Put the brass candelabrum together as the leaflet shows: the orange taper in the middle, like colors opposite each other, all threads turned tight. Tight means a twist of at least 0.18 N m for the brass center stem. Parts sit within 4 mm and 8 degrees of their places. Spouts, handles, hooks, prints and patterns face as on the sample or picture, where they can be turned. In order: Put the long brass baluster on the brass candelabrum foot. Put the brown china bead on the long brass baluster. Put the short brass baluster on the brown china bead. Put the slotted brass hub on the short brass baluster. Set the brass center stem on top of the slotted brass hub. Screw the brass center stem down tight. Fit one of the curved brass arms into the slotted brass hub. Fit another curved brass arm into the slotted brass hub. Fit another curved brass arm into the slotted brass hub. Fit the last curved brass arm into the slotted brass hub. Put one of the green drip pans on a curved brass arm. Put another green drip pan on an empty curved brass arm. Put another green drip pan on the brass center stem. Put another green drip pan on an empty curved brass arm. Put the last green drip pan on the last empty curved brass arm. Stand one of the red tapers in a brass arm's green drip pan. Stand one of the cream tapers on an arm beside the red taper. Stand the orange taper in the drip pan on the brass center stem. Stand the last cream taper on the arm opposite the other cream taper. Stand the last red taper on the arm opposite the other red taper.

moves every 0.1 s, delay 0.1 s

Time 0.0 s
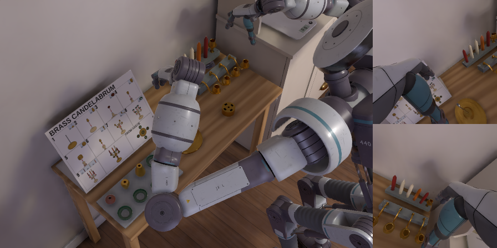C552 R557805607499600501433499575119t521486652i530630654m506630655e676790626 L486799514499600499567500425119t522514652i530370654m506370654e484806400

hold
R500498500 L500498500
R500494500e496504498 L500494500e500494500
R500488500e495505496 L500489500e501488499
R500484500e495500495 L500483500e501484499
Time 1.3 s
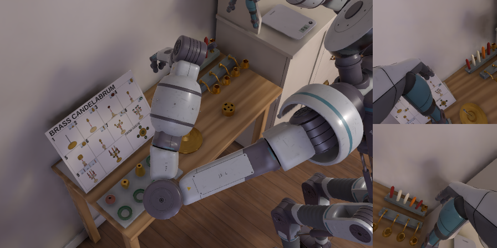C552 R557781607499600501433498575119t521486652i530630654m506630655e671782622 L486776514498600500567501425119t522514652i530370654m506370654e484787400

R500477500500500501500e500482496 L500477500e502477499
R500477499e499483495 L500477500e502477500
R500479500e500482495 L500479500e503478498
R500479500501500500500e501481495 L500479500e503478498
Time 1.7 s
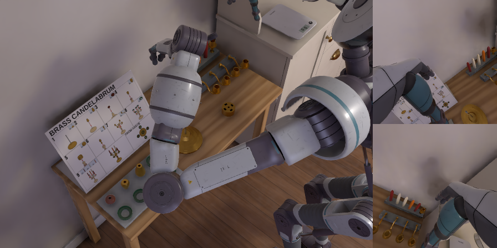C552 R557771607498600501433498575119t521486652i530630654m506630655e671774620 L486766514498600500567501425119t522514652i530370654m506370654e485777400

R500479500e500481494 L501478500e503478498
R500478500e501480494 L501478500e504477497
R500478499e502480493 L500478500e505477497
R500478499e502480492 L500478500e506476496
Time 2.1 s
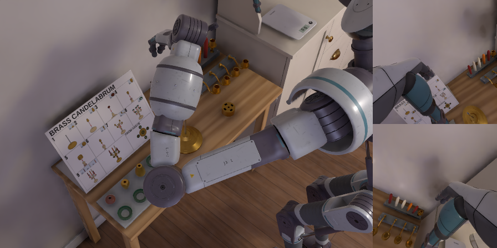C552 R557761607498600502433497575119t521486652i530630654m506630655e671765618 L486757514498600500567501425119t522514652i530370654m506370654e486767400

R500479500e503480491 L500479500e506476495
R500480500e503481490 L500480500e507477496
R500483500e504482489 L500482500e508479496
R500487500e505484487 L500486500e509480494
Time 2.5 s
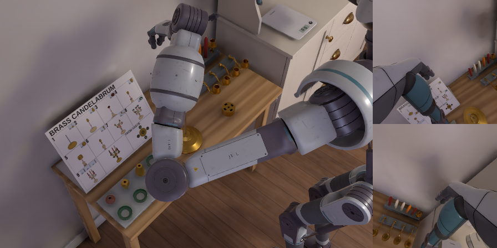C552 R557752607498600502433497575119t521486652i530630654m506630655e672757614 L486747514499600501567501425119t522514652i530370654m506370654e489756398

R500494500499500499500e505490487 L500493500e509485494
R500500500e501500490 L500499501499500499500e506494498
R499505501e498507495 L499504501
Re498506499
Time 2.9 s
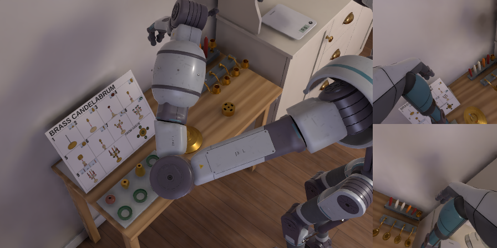C552 R557750607499600501433499575119t521486652i530630654m506630655e673752608 L486745514500600499567500425119t522514652i530370654m506370654e492750397

R499498501500500500500
hold
hold
R501498499 B499501501
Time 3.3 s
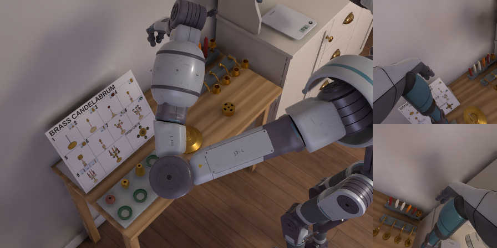C552 R557751607500600501433499575119t521486652i530630654m506630655e673754608 L486746514500600499567500425119t522514652i530370654m506370654e492750397

B496506503
B492513508
B488520512
B484526516
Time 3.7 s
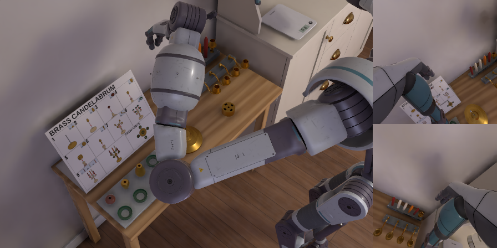C552 R555752605499600500433500574119t521486652i530630654m506630655e671754605 L485746511499600499567500426119t522514652i530370654m506370654e492751392

B482530518
B481532519
B481531519
B482529517
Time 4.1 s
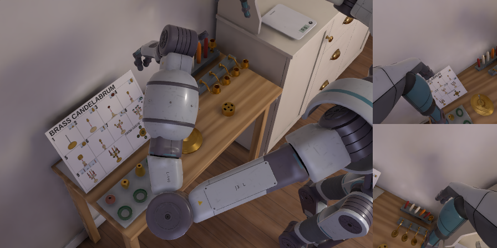C552 R541751581500600501428499570119t521486652i530630654m506630655e658754592 L477745483499600499572500430119t522514652i530370654m506370654e491750370

B485525515
B488519512
B492512508
hold
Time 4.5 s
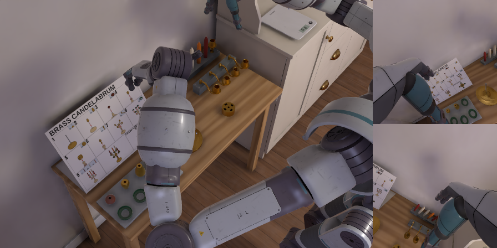C552 R532751565500600501425499567119t521486652i530630654m506630655e648754580 L473745464500600500575500434119t522514652i530370654m506370654e492750350

hold
hold
hold
hold
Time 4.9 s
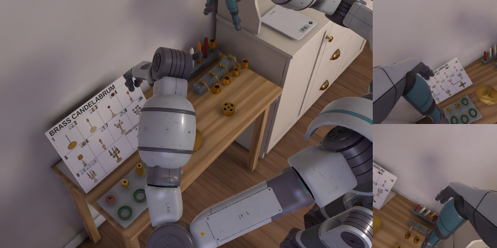C552 R533751566500600500425499566119t521486652i530630654m506630655e647754579 L473745465499600499575500434119t522514652i530370654m506370654e492751348

hold
hold
hold
hold
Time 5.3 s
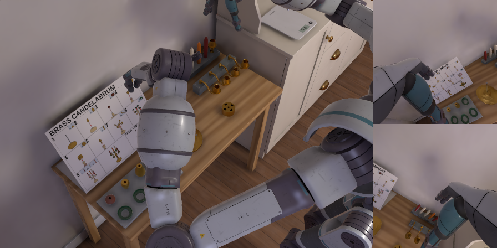C552 R532751564500600501425499566119t521486652i530630654m506630655e647754579 L473745464499600500575500434119t522514652i530370654m506370654e492750348

hold
L496510500t500499500i500501500m500502500
L492522499501501499500t500495501i500505501m500505500
L488536499503503497500t500492501i500508501m500508500
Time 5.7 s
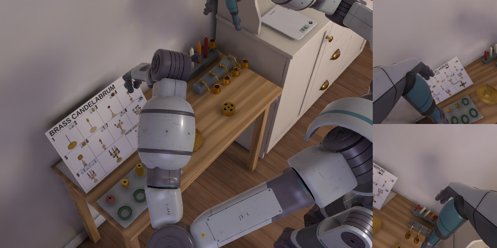C552 R533751565499600501425499566119t521486652i530630654m506630655e647754579 L472748464500600499575500433119t522513652i530372654m506371654e493751348

L483546500505505496500t500490501i500510501m500510500
L481551500506506495500t500490500i500510500m500511500
L481551499507506494500t500489500i500510500m500511500
R500500500 L480551499507506494500t499489500i500510500m500511500
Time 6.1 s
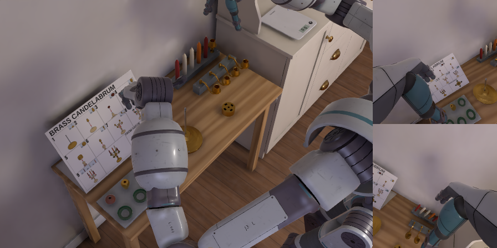C552 R532751565499600501425499566119t521486652i530630654m506630655e647754579 L465769464507600506569499428096t522501653i530384655m506383654e499757339

L480552499507506493500t500489500i500510500m500511500
L480553500507506493500t500489500i500511500m500511500
L480553500507507493500t500489500i500511500m500511500
L481553500506507493500t500495500i500502500m500502500
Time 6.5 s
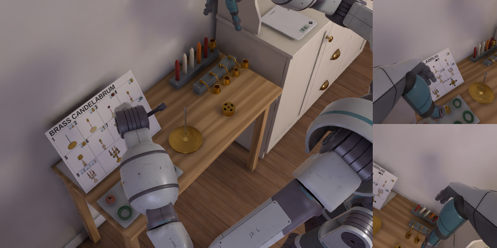C552 R532751565499600501425499566119t521486652i530630654m506630655e648754579 L457791465519597514562499421069t522487653i530398655m506397654e506764333

L481553500506506493500t500501500i500500499m500501500
L483553500506506493500t500501500i500502500m500502500
L484553500505506493500t500499500i500502500m500501500
L484553501505506493500t501487499i500508499m500504499
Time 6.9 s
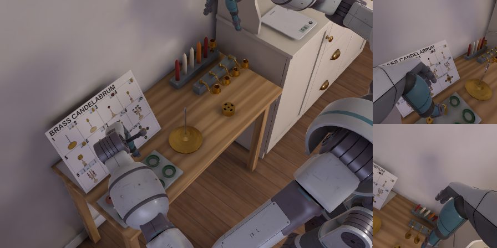C552 R532751565499600501425499566119t521486652i530630654m506630655e647754579 L450815465532593519553500415064t521485653i530401655m506401654e509774337

L485553502505506493500t500499500i500501500m500501500
L489553503504505494500t500498500i500502500m500501500
L493551504503504495500t499504500i500498500
L499540505i500499500
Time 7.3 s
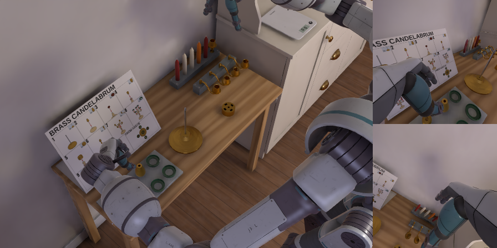C552 R532751565500600501425499566119t521486652i530630654m506630655e647754579 L445838466544587522545500411057t522480653i530404654m506402654e512785350

L503525504500501500500
L503511502
L502504500
hold
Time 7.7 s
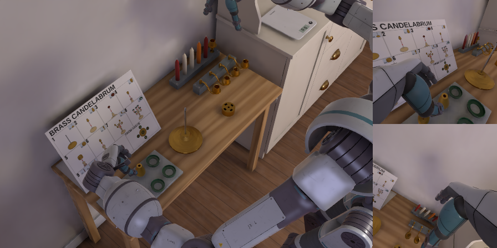C552 R532751565499600501425499566119t521486652i530630654m506630655e647754579 L445847467545586522544500410059t521482653i530403654m506402654e513790356

hold
L502505498
L505511497
L508517499
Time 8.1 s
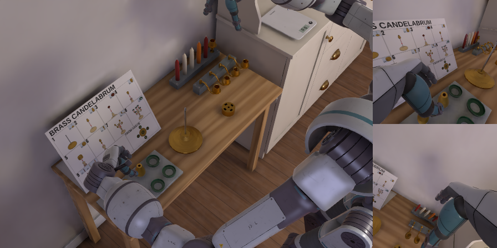C552 R532751565499600501425499566119t521486652i530630654m506630655e647754579 L446848467545587522544500410059t521482653i530403654m506402654e514790356

L510520502
L513524505499500500500
L513525507
L510519506
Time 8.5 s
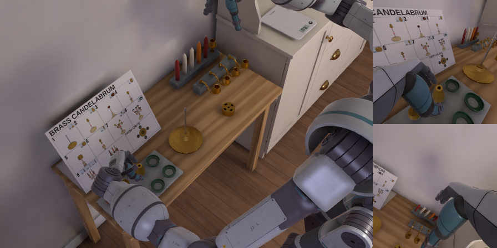C552 R532751565500600501425499566119t521486652i530630654m506630655e647754579 L451859468545587521543499410059t521482653i530403654m506402654e517793356

L506511503e503502500
L503505501
hold
hold
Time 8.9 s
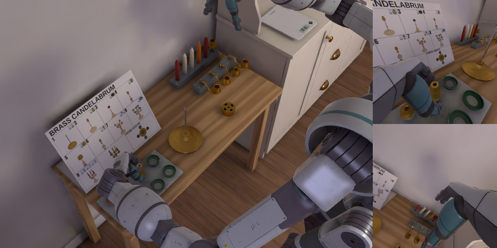C552 R532751565499600501425499566119t521486652i530630654m506630655e647754579 L453863469545587521544499410059t521482653i530403654m506402654e518795357

hold
Lt500498500i500501500m500501500
Lt500495500i500505500m500505500
hold
Lt500496500i500505500
Lt500496500i500505500m500504500
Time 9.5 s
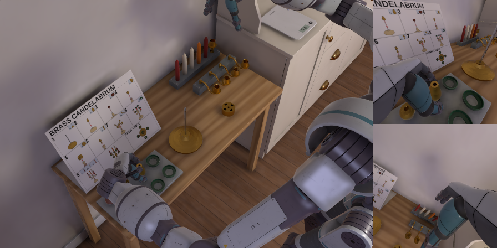C552 R532751565500600501425499566119t521486652i530630654m506630655e648754579 L453863469545587521544500410052t521478653i530407654m506405654e518795357

Lm500504500
Lt500497500i500504500m500504500
Lt500497500i500504500m500504500
Lt500497500i500504500m500504500
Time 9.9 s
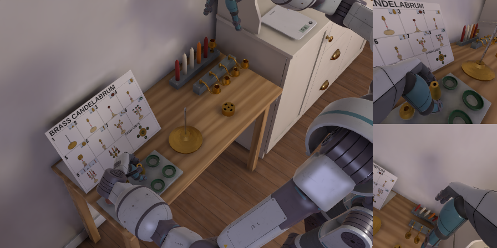C552 R532751565500600501425499566119t521486652i530630654m506630655e648754579 L453863469545587521544500410044t521474653i530412654m506409654e518795357

Lt500496500i500499500m500504500
Lt500496500m500504500
Lt500496500m500504500
Lt500496500m500499500
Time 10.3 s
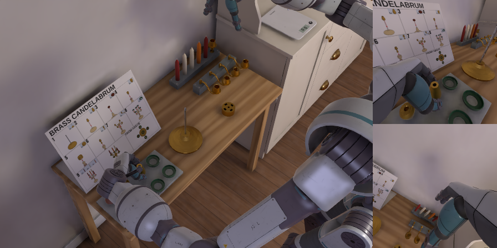C552 R532751565500600501425499566119t521486652i530630654m506630655e648754579 L453863469545587521544500410038t522471653i530413655m506413654e518795357

Lt500498500i500502500m499500500
Lt500494498i500505499m500502499
Lt500491498i500508499m500504499
Lt500490498
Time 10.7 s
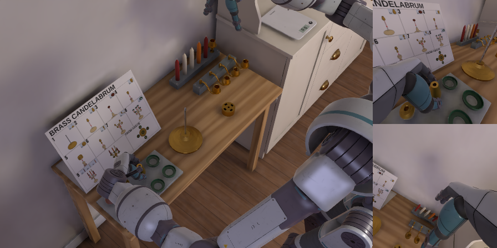C552 R532751565499600501425499566119t521486652i530630654m506630655e648754579 L453863469545587521544500410036t522469653i530413655m506413654e518795357

Lm500505499
Lt501490498i500506499m500505499
Li500507498
hold
L500499500
L500493500
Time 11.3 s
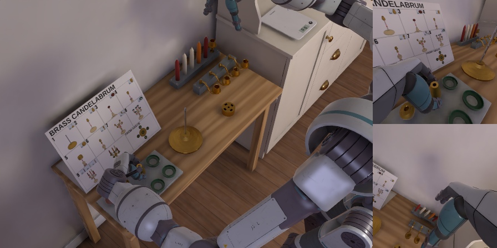C552 R532751565499600501425499566119t521486652i530630654m506630655e647754579 L453863469545587521544499410033t522468653i530415654m506414654e518795357

L500487500
L500481500
L501479500
L503471503
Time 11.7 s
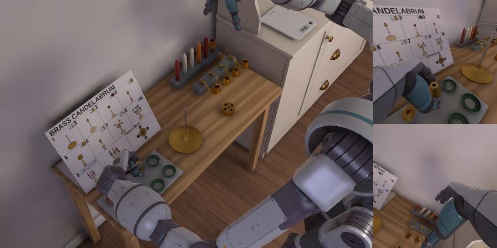C552 R532751565499600501425499566119t521486652i530630654m506630655e647754579 L453857469545587521544499410033t521468653i530415654m506414654e518794355

L507464508
L513459515
L518458520
L523459525
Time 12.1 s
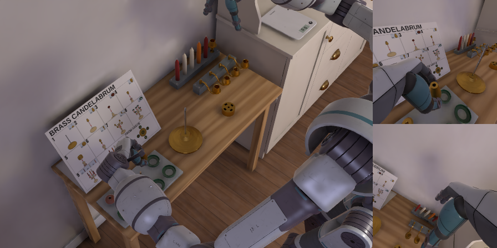C552 R532751565500600501425499566119t521486652i530630654m506630655e647754579 L458841474545587521544500410033t521468653i530415654m506414654e516790351

L525462527
L527466529
L528468531
L529471532
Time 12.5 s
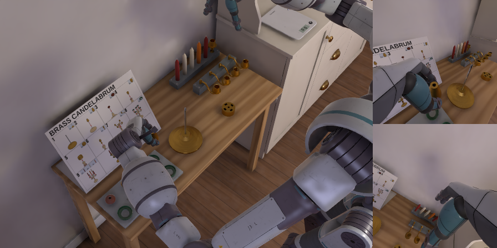C552 R532751565500600501425499566119t521486652i530630654m506630655e647754579 L469825486545587521544499410033t521468653i530415654m506414654e513788353

L530472533
L531473534
L530475534
L527479530
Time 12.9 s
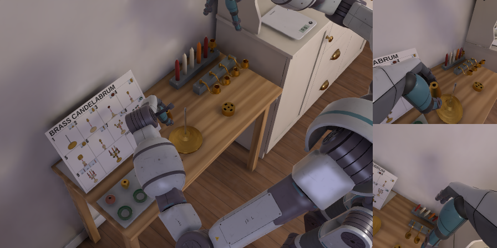C552 R532751565500600501425499566119t521486652i530630654m506630655e647754579 L482813501545587521544499410033t521468653i530415654m506414654e511789360

L522484524
L513493514
L506501506
L502504501
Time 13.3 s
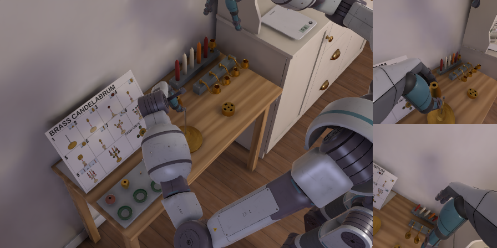C552 R532751565500600501425499566119t521486652i530630654m506630655e647754579 L490808510545587521544500410033t521468653i530415654m506414654e510790368

L500502500
hold
L500500500500499500500
hold
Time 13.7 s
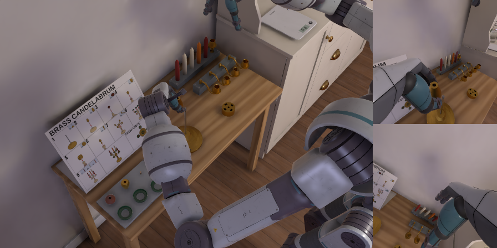C552 R532751565499600501425499566119t521486652i530630654m506630655e647754579 L491809510545587522544500410033t521468653i530415654m506414654e510791368

hold
L506500503499500500500
L513501506
L515502507499500500500
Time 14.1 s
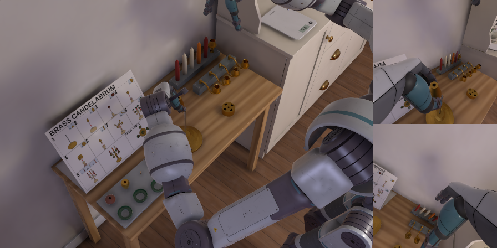C552 R532751565500600501425499566119t521486652i530630654m506630655e647754579 L492810511545587521545499410033t521468653i530415654m506414654e511791369

L512502506498500500500
L508504505
L505505503
L503504500
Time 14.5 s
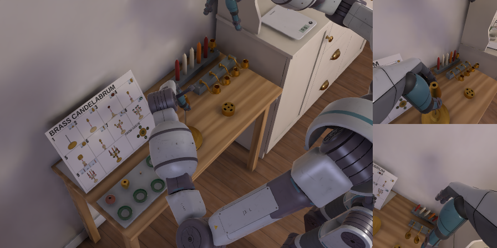C552 R532751565499600501425499566119t521486652i530630654m506630655e647754579 L497811513545587520545497410033t521468653i530415654m506414654e511792371

hold
hold
hold
L500500500
L499502501
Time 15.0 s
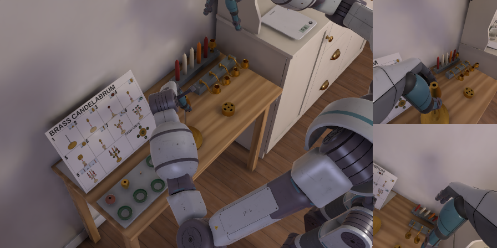C552 R532751565499600501425499566119t521486652i530630654m506630655e647754579 L498812513545587520545497410033t521468653i530415654m506414654e512793371

L499504501
L500505500
L501505500
L500504500
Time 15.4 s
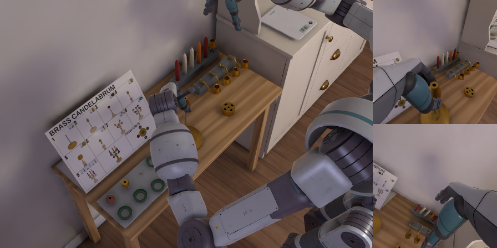C552 R532751565500600501425499566119t521486652i530630654m506630655e647754579 L497814513545587519544497410033t521468653i530415654m506414654e512793371

L500504500
hold
hold
L500499500500500501500
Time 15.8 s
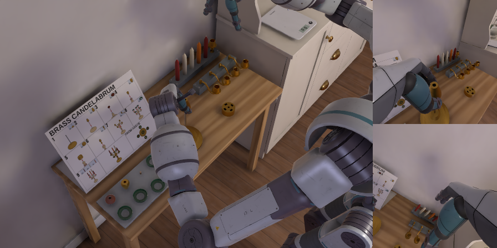C552 R532751565500600501425499566119t521486652i530630654m506630655e647754579 L498816513545587520544497410033t521468653i530415654m506414654e513794371

hold
hold
L500508500
L500518500t502489498i499505499m500505499
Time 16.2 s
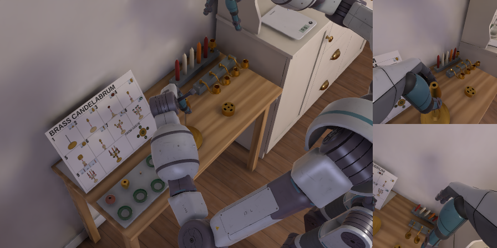C552 R532751565499600501425499566119t521486652i530630654m506630655e647754579 L497816513544588520545498410033t522468653i530415654m506414654e513794371

L500527500
L500531501
L500533500
L499534500
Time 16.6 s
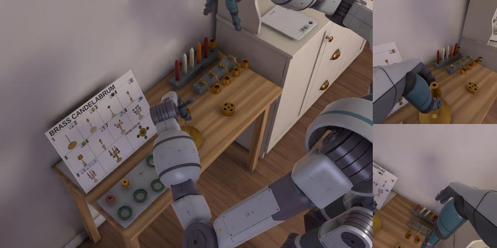C552 R532751565500600501425499566119t521486652i530630654m506630655e647754579 L498828513544588519544498410033t522469653i529415654m506415654e516797370

L500534500
L500533501
L500533501
L500533500t500488497
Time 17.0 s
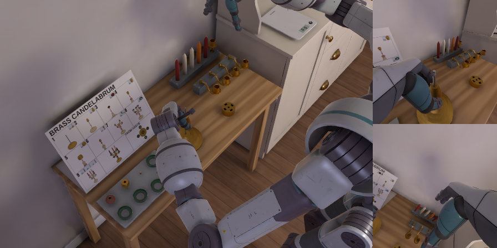C552 R532751565499600501425499566119t521486652i530630654m506630655e647754579 L498843513544588519544498410033t522469653i529415654m506415654e520801371

L500527500
L500519500
L500512500
L500508500
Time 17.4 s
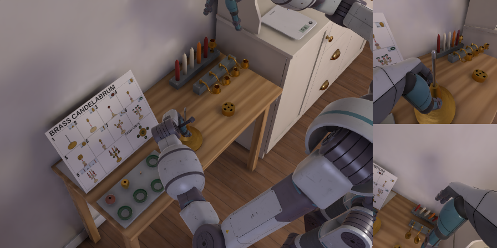C552 R532751565499600501425499566119t521486652i530630654m506630655e647754579 L498854513544588519544498410033t522469653i529415654m506415654e523804372

hold
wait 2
Lt500494499i500502500m500502499
Lt500501500i500501500m500501500
Li500499500m500499500
